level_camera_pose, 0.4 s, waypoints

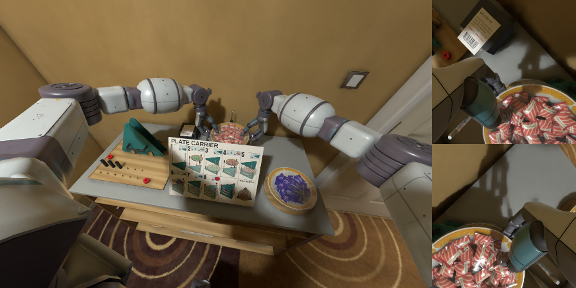R 175 569 624, -71 71 -3, 71 71 4, 22, tips 21 40 152, 30 83 155, 6 81 155. L -12 569 654, 67 71 -23, 67 -71 -23, 22, tips 22 -38 153, 30 -81 155, 6 -79 155. Base. Head 22 46. Camera 708, 0 72 70, 100 0 0
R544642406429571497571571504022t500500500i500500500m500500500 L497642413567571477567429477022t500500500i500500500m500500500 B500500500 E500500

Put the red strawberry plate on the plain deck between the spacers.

R544643406430571497571570503007t502507498i500491498m500493497 L497643413567571477567430477007t502489497i500511497m500508497
